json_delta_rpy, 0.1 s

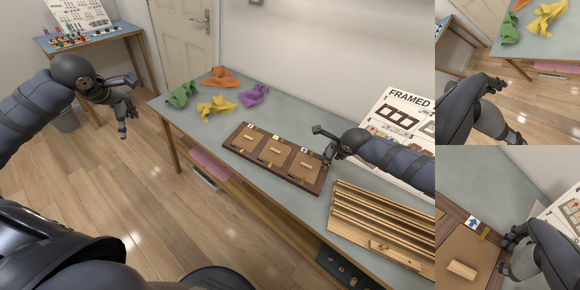R 662 -227 42, -8 3 -100, 96 -27 -8, 26, tips 15 26 125, 24 66 125, 6 66 126, -10 40 66, -22 39 59. L 423 436 227, -14 -6 -99, -90 -40 15, 96, tips 15 12 123, 21 -106 124, 4 -106 125, -13 -107 122, -28 -104 102. Base. Camera 123 28 612, 62 23 -75, 35 -94 0

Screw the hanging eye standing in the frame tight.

{"right": {"position": {"x": 3.2, "y": -3.6, "z": 0.2}, "grip": 0.25}}
